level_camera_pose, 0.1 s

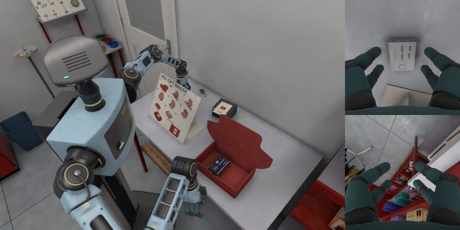R 27 825 327, 18 96 -22, 32 15 94, 40, tips 18 -28 131, 19 28 131, -19 28 131, -19 -28 131. L -13 955 1211, 0 100 -1, 86 0 -51, 72, tips 19 44 131, 19 -44 131, -19 -44 132, -19 44 131. Base. Camera 991, -6 70 71, 100 8 0
R507706332518596478532515594040t500500500i500500500m500500500r500500500 L497739553500600499586500449072t500500500i500500500m500500500r500500500 B500500500

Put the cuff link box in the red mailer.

R507706332518596479532515594040i500500501 L497744553500600500586500448073t500501500i500499500m500499500r500501500
